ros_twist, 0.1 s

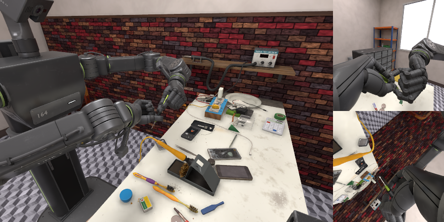R 545 63 301, 62 75 -23, -78 57 -25, 6, tips 15 25 91, 15 52 92, 5 37 62, -8 34 56, -18 33 50. L 542 72 321, -27 -74 -62, -79 54 -30, 0, tips 13 -30 104, 14 -45 105, 5 -38 53, -8 -34 48, -18 -31 45. Camera 762 -319 558, -40 78 -48, 89 46 0

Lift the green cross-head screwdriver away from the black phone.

right_twist: {linear: {x: 0.000, y: 0.000, z: 0.000}, angular: {x: 0.00, y: 0.00, z: 0.00}}
right_gripper: {position: 0.004}
right_thumb: {thumb_x: 0.000, thumb_y: 0.014, thumb_z: -0.005}
right_index: {index_x: 0.000, index_y: 0.000, index_z: 0.000}
right_middle: {middle_x: 0.000, middle_y: 0.000, middle_z: 0.000}
right_ring: {ring_x: 0.000, ring_y: 0.000, ring_z: 0.000}
right_little: {little_x: 0.000, little_y: 0.000, little_z: 0.000}
left_twist: {linear: {x: 0.000, y: 0.000, z: 0.000}, angular: {x: 0.00, y: 0.00, z: 0.00}}
left_gripper: {position: 0.000}
left_thumb: {thumb_x: 0.000, thumb_y: 0.000, thumb_z: 0.000}
left_index: {index_x: 0.000, index_y: 0.000, index_z: 0.000}
left_middle: {middle_x: 0.000, middle_y: 0.000, middle_z: 0.000}
left_ring: {ring_x: 0.000, ring_y: 0.000, ring_z: 0.000}
left_little: {little_x: 0.000, little_y: 0.000, little_z: 0.000}
